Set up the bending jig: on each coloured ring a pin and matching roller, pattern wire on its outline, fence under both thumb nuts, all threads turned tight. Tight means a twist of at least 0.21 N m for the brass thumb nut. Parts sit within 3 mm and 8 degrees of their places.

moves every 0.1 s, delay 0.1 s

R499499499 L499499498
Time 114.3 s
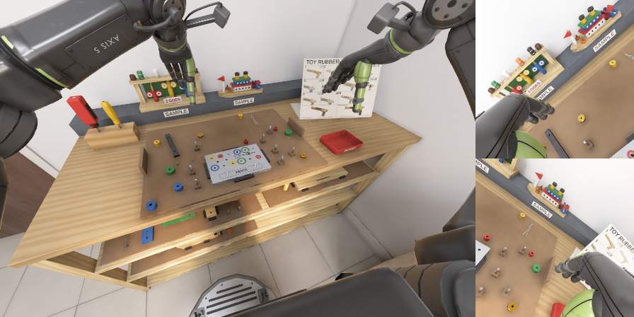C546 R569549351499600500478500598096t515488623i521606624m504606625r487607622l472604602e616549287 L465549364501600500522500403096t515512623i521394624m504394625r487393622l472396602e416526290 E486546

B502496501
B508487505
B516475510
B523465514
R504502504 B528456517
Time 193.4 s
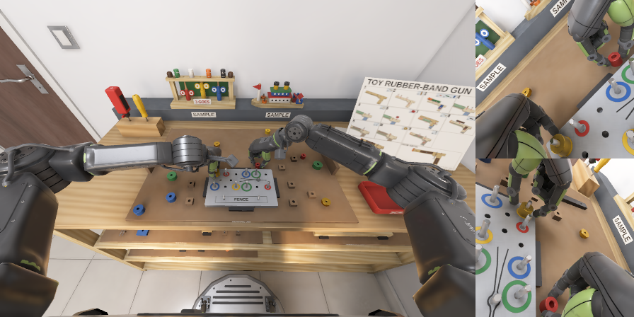C546 R519616352500600500413500549006t515531624i516559625m506545562r490543556l478542551e598575294 L478613342499600501478501402017t514476624i515431625m506456569r490460562l478460555e398562299 E500546

R500498499 L500482499m500500502r500500502
R500495499 L500475499m500500502r500500502l500500502
R499491499 L498474498t500504500i500495500m500500502r500500502l500500502
R497482498500506500500e501489503 L489481492500501500500m500500502
R493473497500513501500 L478491485500502500500t501504500m500500502l501500501e477492483
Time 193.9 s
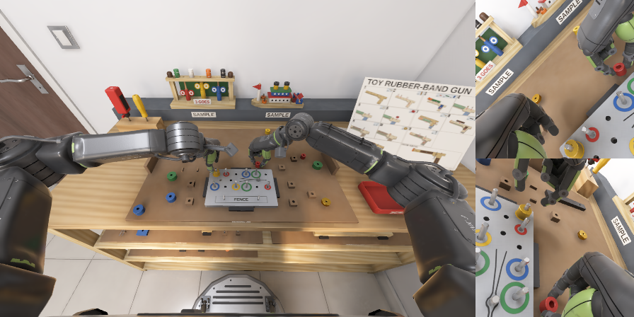C546 R519614352500600500413500550006t515531624i516559625m506545562r490543556l478542551e598574294 L478603341500600502478502403020t514477624i515429625m506456572r490460566l478460558e398557299 E500546

R485472494500517501500 L468495478500503500500i500499500l501500501
R477477490500518501500 L463498474499503500500m500501501
R471485488501518501500 L460499473499503500500
R469492487501518500500 L460500473499504500500l500501501
R468495486500519501500 L461502474499504500500
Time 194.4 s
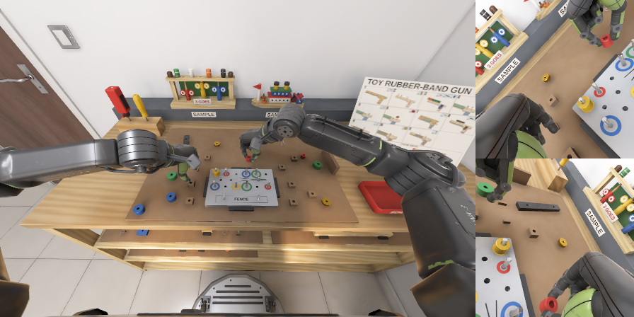C546 R508603348499600501434498575006t515531624i516559625m506545562r490543556l478542551e595568298 L459601329500600501473501404024t515480624i515426625m506457574r490460566l479460559e381555283 E500546

R468496486500519501500 L463506475499504500500
R469498486500519501500 L472515480499503500500
R471499487500518501500t505532486 L481523486499503500500
R480503491500513501500 L491520493
R489505494500507500500 L498513497
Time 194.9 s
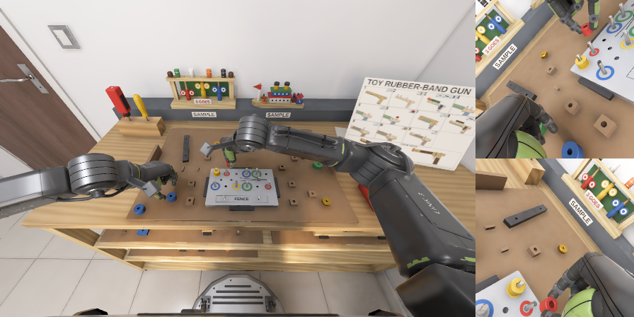C546 R491602342498600502463497593006t515531624i516559625m506545562r490543556l478542551e578568306 L443609319500600500466500406024t515480624i515426625m506457574r490460566l479461560e368556260 E500546

R496504497500503500500 L502506499
hold
hold
hold
R501501499
R502503500
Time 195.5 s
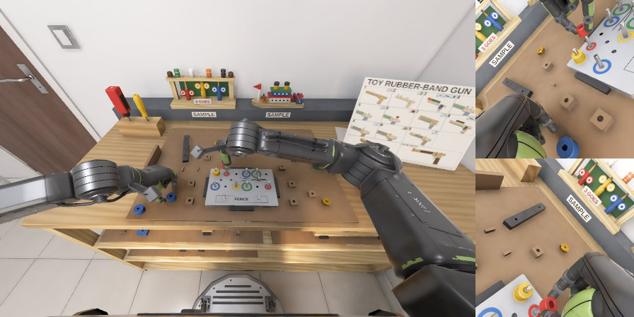C546 R489604341498600502467497594006t516531624i516559625m506545562r490543556l478542551e574570307 L443612319500600500466500406024t515480624i515426625m506457574r490460566l479461560e368557259 E500546

R503503500
R502502500e501498500 L501500499
R501501500 L501504499
R501500501 L501509499
R501502500 L501510499
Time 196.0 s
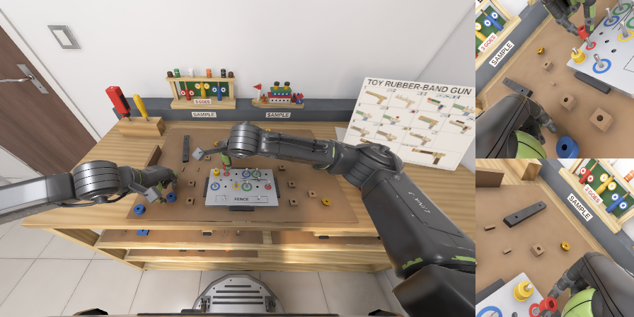C546 R489605342498600502467497594006t516531624i516559625m506545562r490543556l478542551e574570307 L443613319500600500466500406024t515480624i515426625m506457574r490460566l479461560e368558259 E500546

R501503498 L501508499
hold
hold
L501499499
Lt500495500i500505500
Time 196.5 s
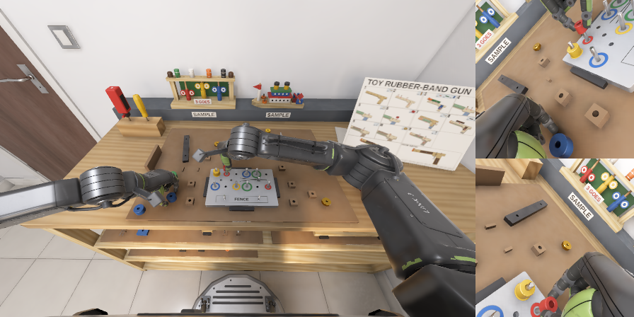C546 R490607342498600502467497594006t516531624i516559625m506545562r490543556l478542551e574570307 L443617319500600500466500406024t515480624i515426625m506457574r490460566l479461560e368559259 E500546

hold
Li500505500
Lt500496500i500505500
Lt500496500i500505500
Li500505500
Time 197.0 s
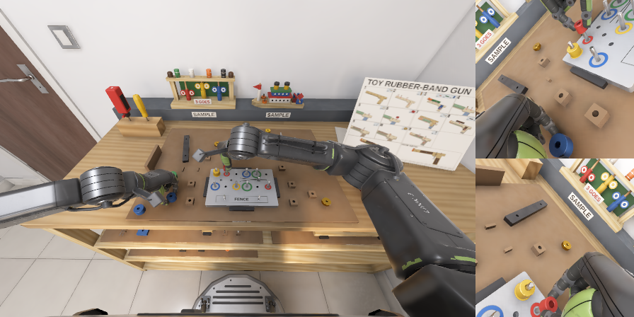C546 R490607342498600502467497594006t516531624i516559625m506545562r490543556l478542551e574570307 L443617319500600500466500406016t515475624i515431625m506457574r490460566l479461560e368559259 E500546

Lt500494498i501507498l500500499
Lt501482495i503519494m500500497r500500497l500499498
Lt503470489i505529488l501500497
Lt503468488i505530487m500500497r500500497l501499497
Lt504467487i505531486m500500497r500500497
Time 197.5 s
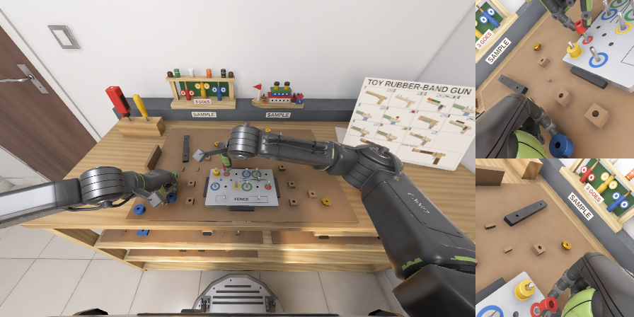C546 R490607342498600502467497594006t516531624i516559625m506545562r490543556l478542551e574570307 L443617319500600500466500406012t515473624i515435625m507457572r490460564l479461558e368559259 E500546

Lm500500497r500500497l501500498
Li505531486m500500497r500500497l500500498
Lt505468487m500500497r500500497l500500498
hold
Lt506468487m500500497r500499497l500499498
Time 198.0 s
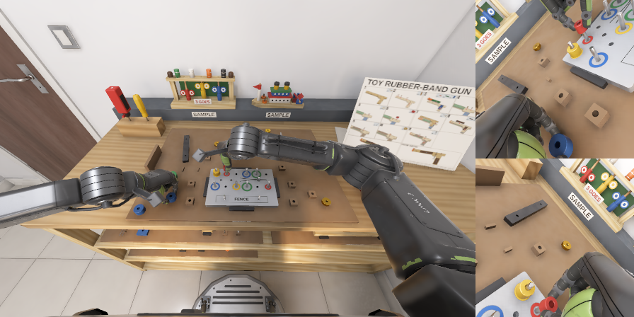C546 R490607342498600502467497594006t516531624i516559625m506545562r490543556l478542551e574570307 L443617319500600500466500406012t514472624i516435625m507457568r490460560l479460554e368559259 E500546

hold
L502498499
Lm500499498r499499499l500499498
hold
hold
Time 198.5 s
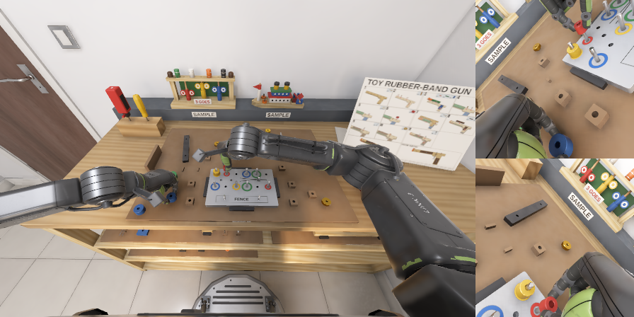C546 R490607342498600502467497594006t516531624i516559625m506545562r490543556l478542551e574570307 L443617319500600500466500406012t515472624i515435625m507456564r490459557l479459552e368559259 E500546

R501506499 Lt505468487m500499499r500499499
R501513499
R501514499
R501511499t503525491i505476490
R501506499t501509498i502491498
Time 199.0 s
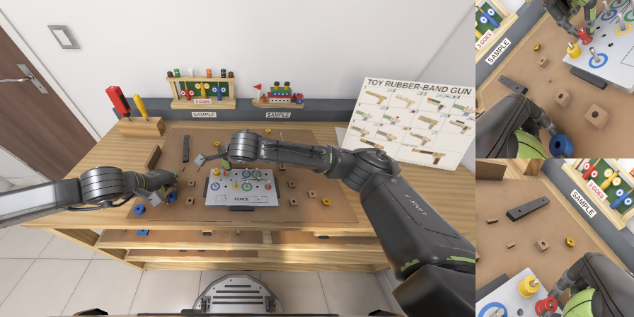C546 R490611342498600502467497594006t516531624i516559625m506545562r490543556l478542551e574573306 L443617319500600500466500406012t515472624i515435625m507455563r490458556l478459551e368559259 E500546

Rt500499500i500501500
Rt500497500i500503500
Rt500495499i499504499
Rt500495500i499507499m500499505r500498504l500498504
Rt500497500m500498507l500499503
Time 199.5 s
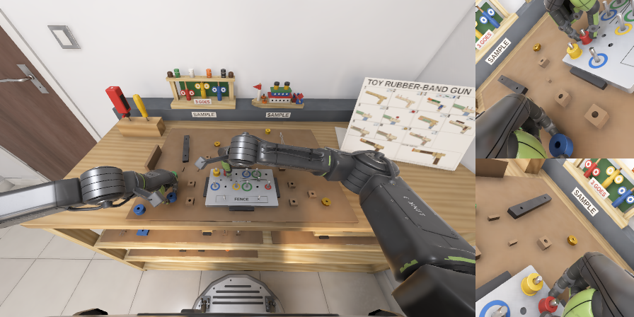C546 R490613342498600502467497594011t516528624i515562626m506545562r490543556l478542551e575574306 L443617319500600500466500406012t515472624i515435625m507455563r490458556l478459551e368559259 E500546

Rt500500501i500503500m500497506r500498507l501498506
Rm500499505r500500504
Rm500500505r500500502l500500503
R501497499m500501504r500500502l500500502
R501490499m500500502r500500502 L501496499
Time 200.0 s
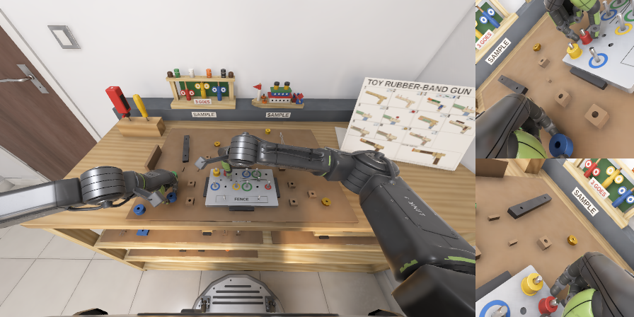C546 R490613342498600502467497594014t516526624i515568625m507543571r490541563l478539557e575574306 L443617319500600500466500406012t515472624i515435625m507455563r490458556l478459551e368559259 E500546

R501482499m500501502 L501491499
R501475500r500500502l501500501 L505480500
R502473502500501500500t500496500i500504500 L512471502501498500500
R510480511500503501500e505488501 L527471506501497500500
R518490523499505502500r500499501l500500501e511493498 L541477510501497500500e524493552
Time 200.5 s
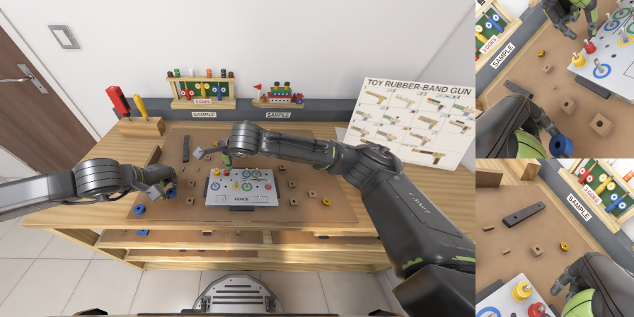C546 R490603342498600502468497595015t516526624i515568625m507544574r490541565l479539559e574569307 L445609319500600500468500405012t515472624i515435625m507455563r490458556l478459551e369557262 E500546

R527497534498507503500e514498496 L549486513501497501500
R531499540498509504500e513499496 L551494514501496501500
R532500541499510505500 L550498512501496500500
R531499540500510504500 L544499509501497500500
R531499540499511504500 L530502506
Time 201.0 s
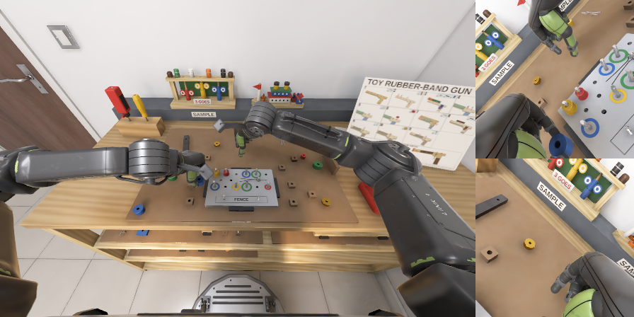C546 R503601360492600500482498598020t515522624i515571625m507544575r490540566l479539560e581568305 L470603326499600501474501403012t515472624i515435625m507455563r490458556l478459551e388556290 E500546

R531499540499511504500 L515505502
R530500540500510504500 L504503500
R531500541500510504500
R531500541500510505500 L500499499
R531500541501510505500e490494505
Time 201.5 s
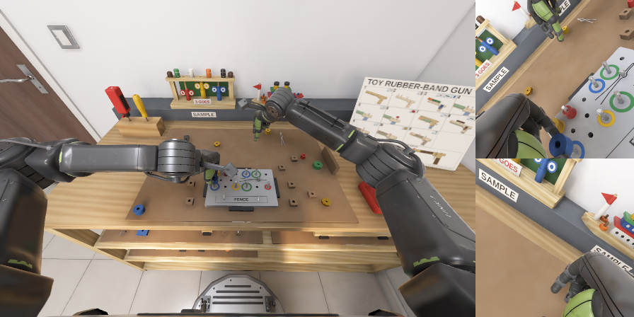C546 R520601383484599500501500600020t515522624i515571625m507544575r490540566l479539560e581568305 L479604328499600502475502403012t515472624i515435625m507455563r490458556l478459551e396557298 E500546

R530501540501511504500
R529504538501511504500
R524515531501509504500
R518523523501508503500
R509522512501506502500
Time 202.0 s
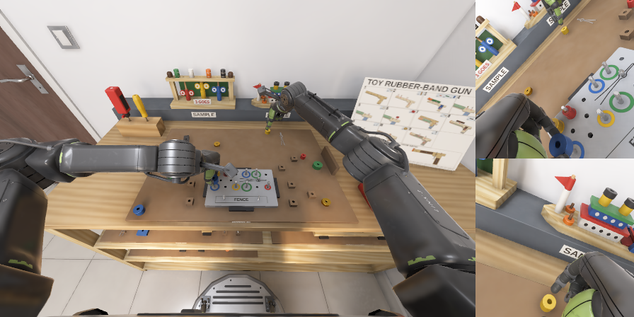C546 R536604405475597505520500598020t515522624i515571625m507544575r490540566l479539560e573566308 L479605328499600502475502403012t515472624i515435625m507455563r490458556l478459551e396557297 E500546

R502516503501503501500 L500499499
R500507499
hold
hold
hold
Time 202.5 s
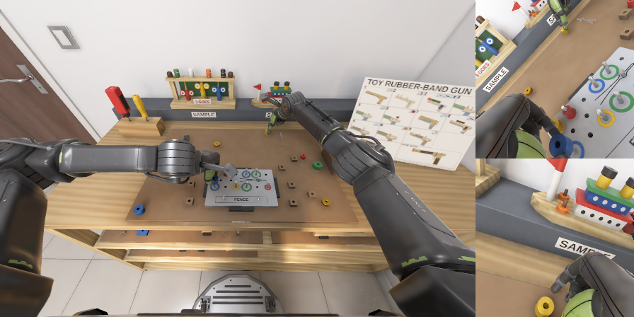C546 R538611409473596507526500597020t515522624i515571625m507544575r490540566l479539560e569569308 L479605328499600502475502403012t515472624i515435625m507455563r490458556l478459551e396557297 E500546

hold
hold
R499499498 L499499499t506468487r500499500
hold
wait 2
L500500499
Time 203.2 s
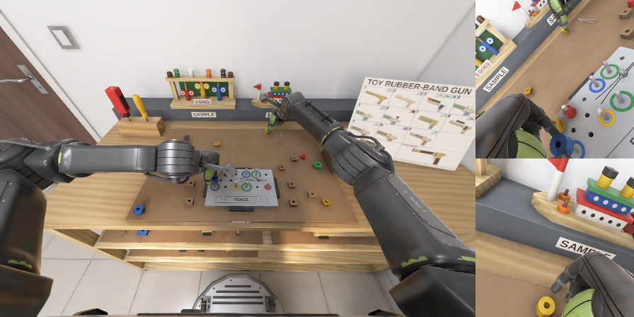C546 R538612408473596507526500597020t515522624i515571625m507544575r490540566l479539560e569569308 L478605328499600502475502403013t518472624i515435625m507455563r490457556l478459551e396557297 E500546

L500501499
L500502500t502468487
R500499499 L500502501
R499503499
R498507499 L500501500
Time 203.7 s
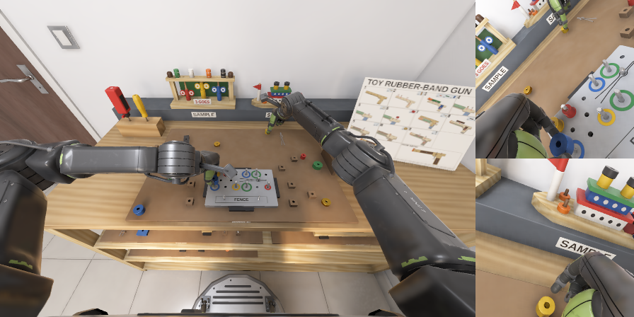C546 R538612408473596507526500597020t515522624i515571625m507544575r490540566l479539560e569569308 L478606328499600502475502403012t518472624i515435625m507455563r490457556l478459551e396558297 E500546

R499507499 L500502499
R500505499 L500502498t501468487
hold
hold
Rt500506500i500495500
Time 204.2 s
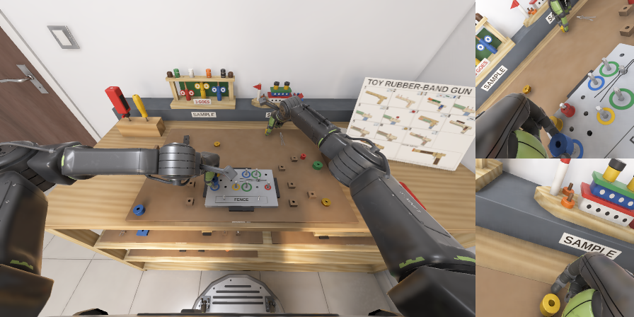C546 R538615409473596507526500597020t515522624i515571625m507544575r490540566l479539560e568570308 L478607328499600502475502403012t517472624i515435625m507455563r490457556l478459551e396559297 E500546

hold
Rt500506500i500495500
R500499498t500505500i500495500
Rt499505500i500495500
Rt499500500i500499500
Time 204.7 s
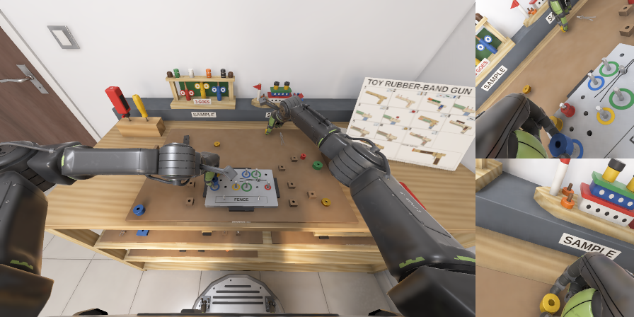C546 R538615409473596507526500597012t516528625i515566626m507544575r490540566l479539560e568570308 L478607328499600502475502403012t517472624i515435625m507455563r490457556l478459551e396559297 E500546

Rt501512496i502487496m500500498r500500498l500500499
Rt502524490i504476490m500500497r500500497l500500497
Rt504533485i506468485l501500497
Rt504532486m500500497r500500497
Rm500500497r500500497l501501498
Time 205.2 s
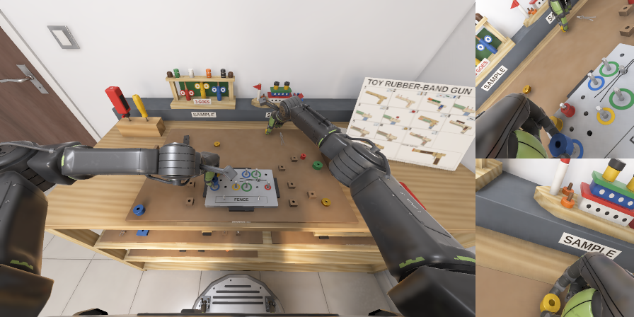C546 R538615409473596507526500597008t515531624i515563625m507544572r490540564l479539557e568570308 L478607328499600502475502403012t517472624i515435625m507455563r490457556l478459551e396558297 E500546

Rm500500497l501500498 Lt501468487
Rm500500497r500500497l500500498
Rm500500497r500500497l500500498 L500501499
L500507499
Rm500500497r500501497l500501498 L500513499
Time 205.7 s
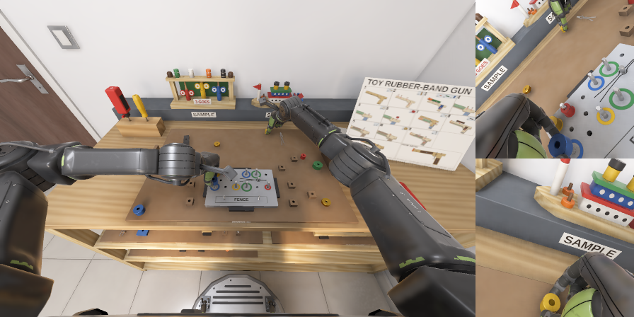C546 R538615409473596507526500597008t516531624i515563625m507544568r490540560l479540554e568570308 L478607328499600502475502403012t514472624i515435625m507455563r490457556l478459551e396559297 E500546

R501496499 L501513499
R500492498m500500497l500501498 L501511499t504476492i504525491
R499481495 L500506499t501491498i501509498
R496472490t503531487m500501498r499501499l500501499 Lt500501500i500499500
R489471477501500500500 Lt500503500i500497500
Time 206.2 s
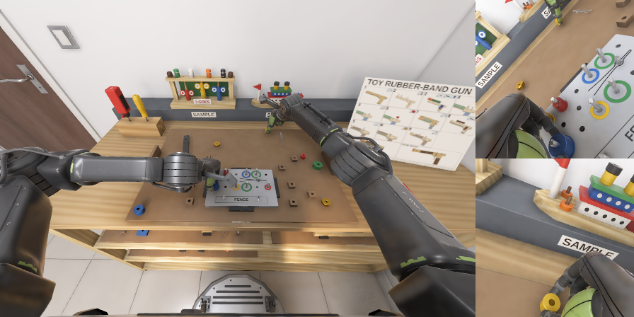C546 R538612408473596507526500597008t516531624i515563625m507544564r490541557l478541552e569569308 L478614328499600502475502403013t514473624i515434625m507455563r490457556l478459551e396562297 E500546

R483477463e532498491 L500497499t500505500i500495500
R481487455500499500500r500502499 L500490499t501506500i500495500m500501505r500502503l500500503
R479495453 L500482499t501504500m500502507r500501503l500501503
R477499453500499500500 L500476499t501501500i500499500m500501508r500502506l501502506
R477499452500499500500 L498474500500499500500t501503500i500496500m500500506l500501503
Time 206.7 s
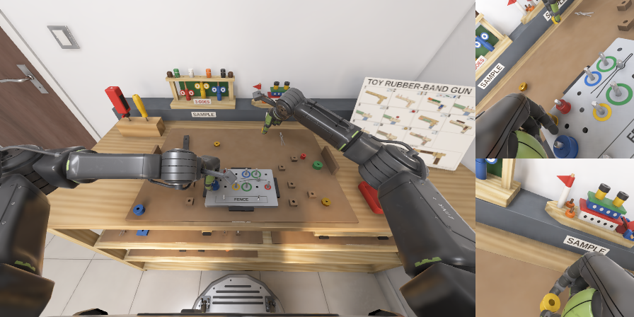C546 R528602389474596508525499597008t516531624i515563625m507545563r490543556l478542551e584569303 L478610328499600502475502403022t514479624i515428625m507456567r490458558l478459553e395560297 E500546

R478498452e510505494 L488481503500497500500m500500505
R478498452499499500500e507502496 L476491506500496500500i500497500r500500502l500500502
R477499452e503503498 L465496510499494500500r500500502
R476499452500499500500e500504499 L457498512499492500500r500500502
R477499452e496505501 L454499513500491499500r500500502l500500502
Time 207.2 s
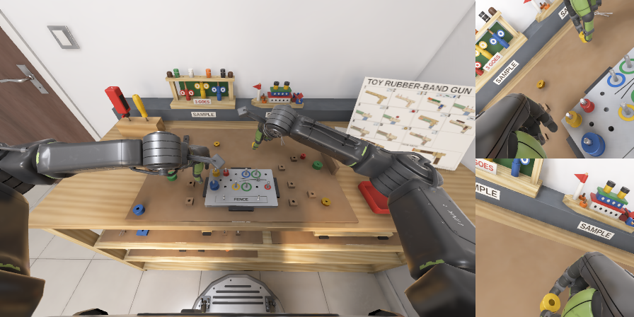C546 R516602364474596508524498597008t516531624i515563625m507545563r490543556l478542551e589572300 L469601331499600501481501402026t515482624i515424625m507457574r490459563l478460557e388556292 E500546

R477499453499498500500e492505503 L455500512500491500500
R477499452e488504505 L455502512499491500500
R478498454500499500500e485504506 L459505512500492500500r500501501l501501501
R480500456e482506506 L467515510500492500500
R483501461e481506506 L478523506500493500500
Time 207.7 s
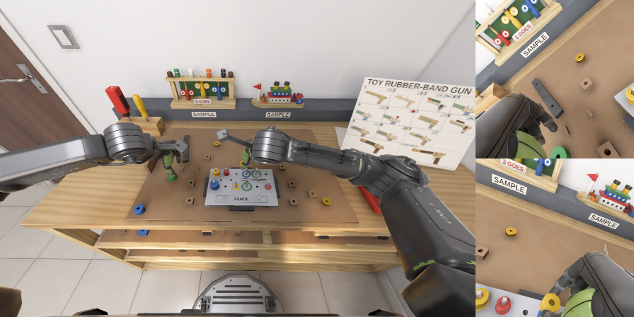C546 R504602338475596509522497597008t516531624i515563625m507545563r490543556l478542551e585574302 L444603339500600500498500400026t515482624i515424625m507457574r490459566l478461559e376556276 E500546

R489504475e487505504 L489520503500496500500
R495506487 L497513500500498500500
R499504495 L501505499
L502501499
hold
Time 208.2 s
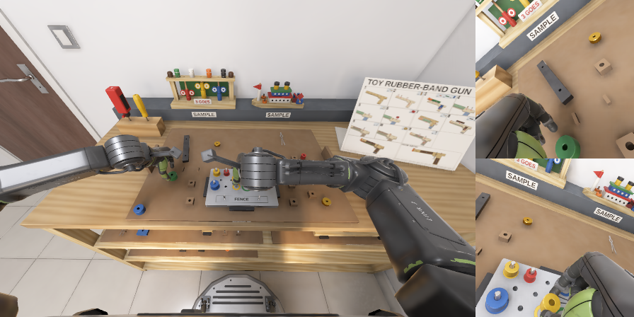C546 R498604327475596508522497598008t516531624i515563625m507545563r490543556l478542551e579577303 L437612341501600500505500400026t515482624i515424625m507457574r490460566l479461560e375559273 E500546

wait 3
L501498499
R502499500
L502498499
hold
hold
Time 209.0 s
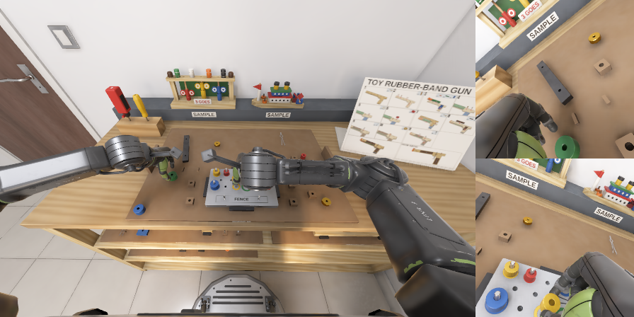C546 R498604327475596508522497598008t516531624i515563625m507545563r490543556l478542551e579577303 L438612341500600500505500400026t515482624i515424625m507457574r490460566l479461560e375559274 E500546

hold
R501500499
R502501499
R502502499
R502502500 L500500499
L500505499
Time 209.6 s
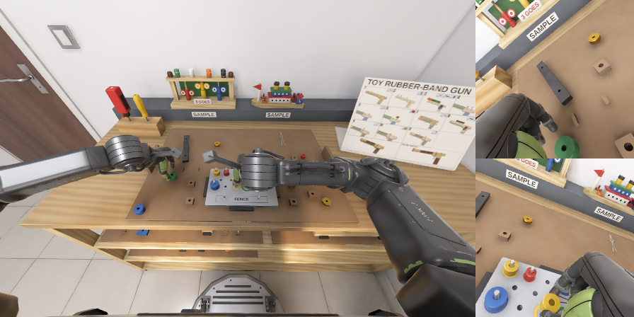C546 R499605327475596508522497598008t516531624i515563625m507545563r490543556l478542551e580577303 L438612341500600500505500400026t515482624i515424625m507457574r490460566l479461560e375559274 E500546

R501501500 L499510499
R501502499 L500510500
R501502498 L501507500
R501501498 L501503499
hold
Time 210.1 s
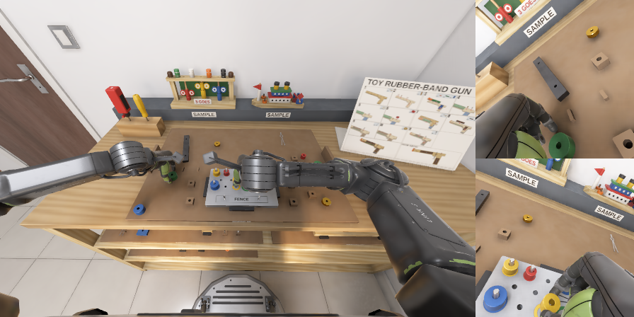C546 R499607327475596508522497598008t516531624i515563625m507545563r490543556l478542551e580578303 L437617341500600500505500400026t515482624i515424625m507457574r490460566l479461560e375561274 E500546

hold
L501499499t500496501i500505500
hold
Lt500496500i500505500
Lt500495500i500505500
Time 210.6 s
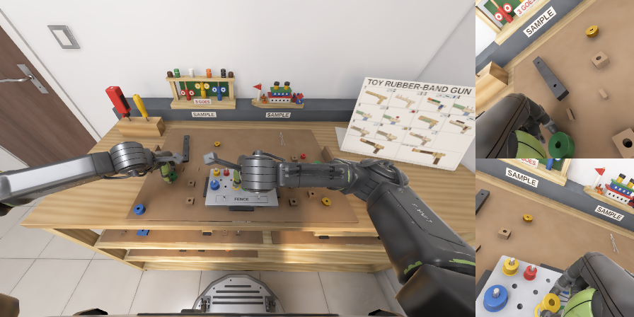C546 R499607327475596508522497598008t516531624i515563625m507545563r490543556l478542551e580578303 L437617341500600500505500400021t515479625i515428626m507457574r490460566l479461560e375561273 E500546

Lt500495500i500505500
Li500506500
Lt500494498i501507498
Lt501481494i503519494m500500497r500500497l500500498
Lt503469489i505530488l501500497
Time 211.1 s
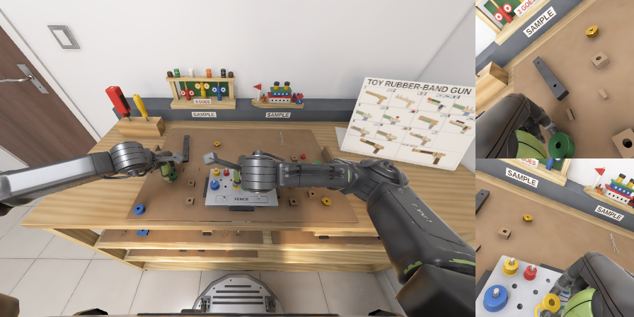C546 R499607327475596508522497598008t516531624i515563625m507545563r490543556l478542551e580578303 L437617341500600500505500400017t515476625i515432626m507457574r490460566l479461560e375561273 E500546

Lt503467488i505531487m500500497r500500497
Lt503467487i504532486m500500497r500500497l501499497
Lm500500497r500500497
Lm500500497r500500497l500500497
Lt504468488i502533486m500500497r500500497l500500498
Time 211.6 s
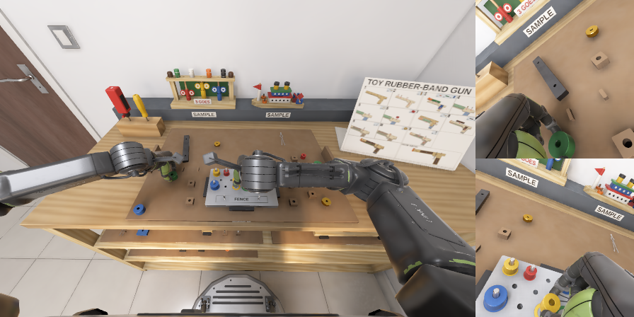C546 R499607327475596508522497598008t516531624i515563625m507545563r490543556l478542551e580578303 L437617341500600500505500400014t514474624i519433626m507456569r490460561l479460555e375561273 E500546

hold
R501500499 Lt507469488m500500497r500499497l500499498
R501506499
R501513499
R501514499 Lm500499498r499499499l500499499
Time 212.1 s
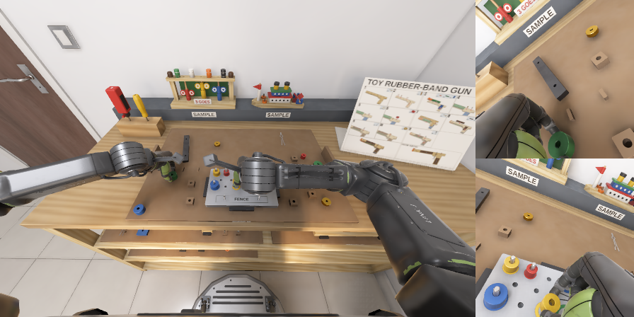C546 R499609327475596508522497598008t516531624i515563625m507545563r490543556l478542551e580579302 L437617341500600500505500400014t516474624i516433625m507456565r491459557l479460552e375561273 E500546

R501511499t501524491i504476490
R501506499t500508498i501491498
Rt500499500i500501500 Li505532486m500499499r500498499l500499499
Rt500497500i500503500
Rt500496500i500504500
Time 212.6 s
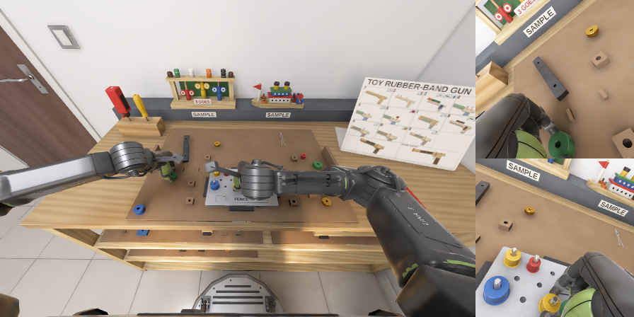C546 R499613327475596508522497598011t516529624i515565625m507545563r490543556l478542551e581582301 L437617341500600500505500400015t517474624i515433625m507455563r490458556l478458551e375561273 E500546

Ri500503500
Rt500496500m500500501
Rm500499505r500499502l500500503
Rm499499506r500498506l501498505
Rm499500506r500498505l500499503
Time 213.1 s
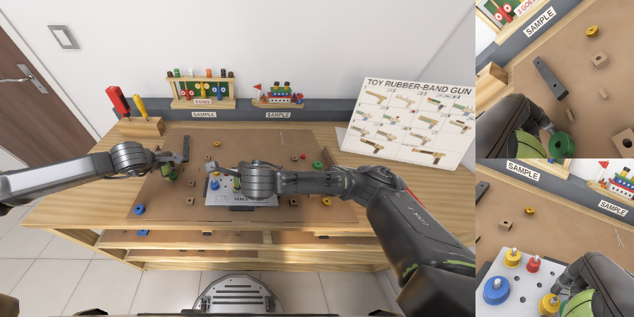C546 R499613327475596508522497598017t515524624i515569625m507545565r490542557l478542552e581582301 L437617341500600500505500400015t517474624i515433625m507455563r490457556l478458551e375561273 E500546

R501497499m499501504r500497504l501498505
R501490499m500500502r500498504
R500482500m500500502 Lt501468488
R500475499m500500502l500500502e498487506 L501496499
R503473500t500494500i500506500m500500502r500501501e500483506 L501491499
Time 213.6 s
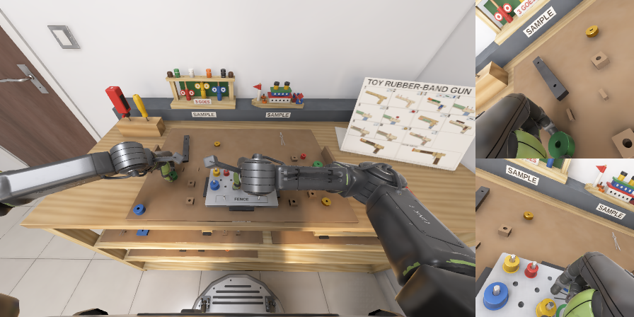C546 R499608327475596508522497598018t515524624i515569625m506544571r490539564l479539558e580580302 L437617341500600500505500400015t517474624i515433625m507455563r490457556l478458551e375561273 E500546

R516480504500500499500m500500502r500501501 L505480498500502501500
R530490509499500498500r500501501 L511471497500504501500
R541497512499500497500i500502500m500500501r500501501 L526471495501506500500
R548499515499500496500m500499501r500500501 L541479492501508500500e514490523
R551499516499500496500 L549488490501508501500e520494530
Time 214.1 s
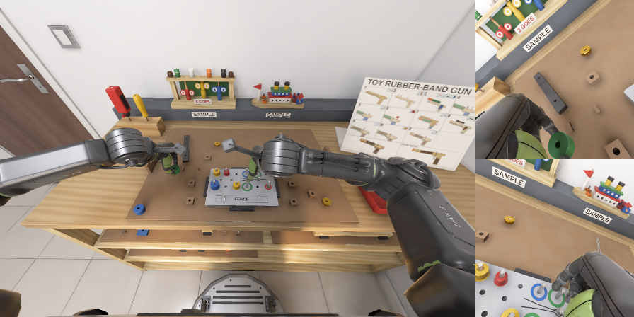C546 R513601331478597507522498598027t515518624i515575625m506544573r490540565l478539559e590574300 L445605340500600501498501400015t517474624i515433625m507455563r490457556l478458551e376557276 E500546

R551499517499500495500m500499501 L550494490501508501500e526499533
R550500516499500495500 L551497490500509500500e530501533
R550499516499500495500 L551498489500509500500t500468487e531499532
R550498516499500495500 L551498489501508500500e534499531
R550500515499500496500 L551498489501508500500
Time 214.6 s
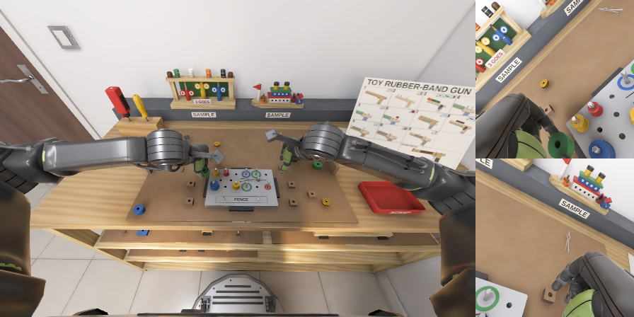C546 R541601340487599504521499598026t515518624i515575625m506543574r490540566l478539559e610569285 L473603334499600502481502402015t516474624i515433625m507455563r490457556l478458551e391555293 E500546

R549499515499500496500 L551497490501508499500
R550499516499500495500e517490478 L550498490501508500500
R549500516499500495500 L547499490501508500500
R547503515499500495500 L542500491501507500500
R539514512499500495500 L527503493500505499500
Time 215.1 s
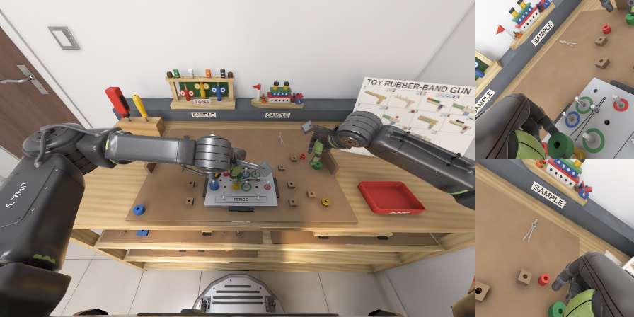C546 R568602349495600501521500598026t515518624i515575625m506543574r490540566l478539559e620565272 L500603329499600504467503406015t514474624i515433625m507455563r490457556l478458551e413556307 E500546

R529523509499501496500 L513505496500503499500
R514522504 L503504498
R504515501500500498500
R500507499
hold
